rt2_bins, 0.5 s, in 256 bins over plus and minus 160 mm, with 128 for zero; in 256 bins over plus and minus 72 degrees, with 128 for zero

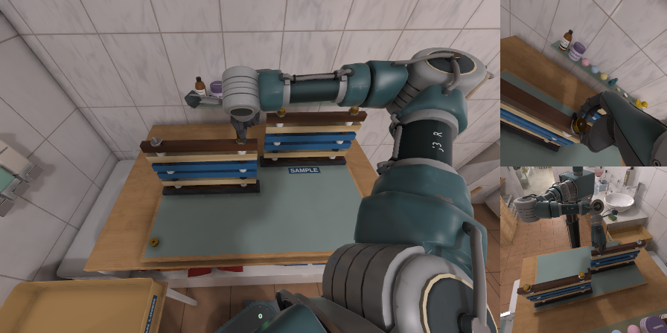R 505 -256 1145, 1 -1 -100, 82 -57 1, 18, tips 5 31 123, 25 64 125, 6 64 124, -10 43 56, -22 42 51. Base. Head -32 50. Camera 118 -47 1519, 55 -34 -76, -53 -85 0

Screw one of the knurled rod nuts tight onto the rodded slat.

0 128 128 128 127 128 156 156 134 118 129 127 134 128 128 136 129 128 126 133 128 127 131 128 128 128 128 128
